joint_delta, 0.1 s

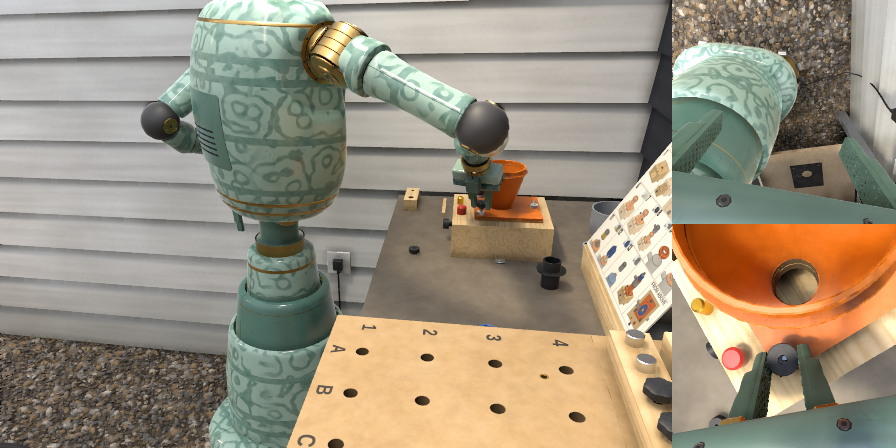R joints 49 64 -76 116 62 -60 -131, 434 -261 853, 38 21 -90, 46 -89 -1, 26. L joints -57 -10 16 129 39 -77 113, 44 266 728, 6 -10 -99, 91 40 1, 110. Torso joints 364. Base. Camera -575 -1261 1395, 47 79 -39, 85 -52 -4

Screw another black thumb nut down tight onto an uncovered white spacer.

R496497499494493505499490 B500500500
